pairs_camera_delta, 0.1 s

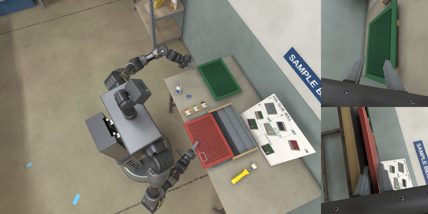R 267 269 1372, 59 -76 28, -3 -37 -93, 16. L 272 -316 1455, 89 35 30, -43 38 82, 40. Base. Camera 2161, -3 -38 -92

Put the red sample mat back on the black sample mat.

R: position x=-13 y=+17 z=-5 rotation rx=-0.2 ry=-0.1 rz=+0.1 grip=+1 | L: position x=+0 y=+0 z=+0 | base forward=+0 left=+0 turn_left=+0.0
